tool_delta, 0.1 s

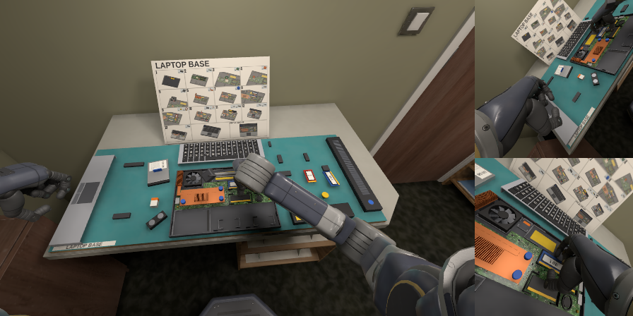R 5 556 364, -4 100 -2, -9 2 100, 19, tips 17 23 107, 17 68 107, 7 45 63, -10 43 56, -22 42 51. L -382 388 205, 0 100 0, -34 0 -94, 7, tips 18 -31 106, 18 -63 108, 6 -44 74, -10 -40 66, -21 -39 60. Base. Camera 1430, 0 76 65, 100 0 0

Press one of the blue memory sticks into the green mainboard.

R493500469500501496501t500499499i500501500m500499503r500499502l500499502 L500500500500500500501t500501500i500500500m500500500r500500500l500500500 B500500500
